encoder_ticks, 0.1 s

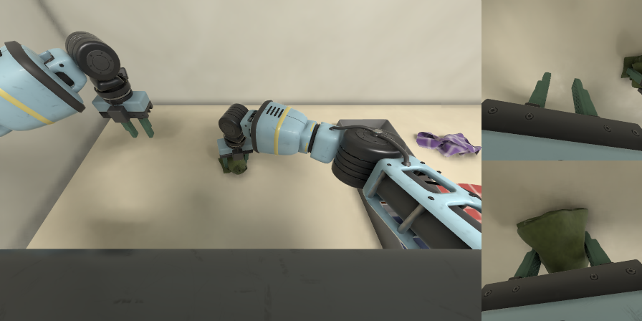R joints 94 3 -90 63 73 -79 49, 545 20 816, 4 2 -100, 23 -97 -1, 62. L joints 102 48 -74 94 83 -99 45, 531 287 984, 1 0 -100, 1 -100 0, 36. Torso joints 445. Base. Head 0 54. Camera 164 0 1349, 59 0 -81, 0 -100 0
3121,2078,1019,2769,2877,1148,2604,62,3206,2592,1210,3120,2995,921,2563,36,445,0,0,2048,2048,2661

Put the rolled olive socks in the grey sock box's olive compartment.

3120,2076,1019,2767,2876,1149,2603,52,3206,2592,1210,3120,2995,921,2563,36,445,0,0,2048,2048,2661
